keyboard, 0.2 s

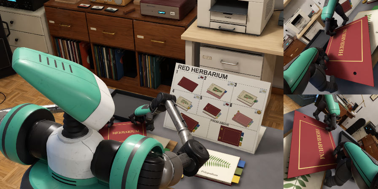R -73 1087 1342, -8 100 5, -85 -10 52, 29, tips 15 17 107, 16 78 107, 6 44 74, -10 40 66, -22 39 59. L -242 1088 1333, 7 100 5, -78 9 -62, 29, tips 15 -16 107, 16 -78 107, 6 -43 74, -10 -40 66, -21 -39 59. Base. Camera 1131, -4 56 83, 100 7 0

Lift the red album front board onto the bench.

R> x15 L> a1 x15 thumb 0 1 1
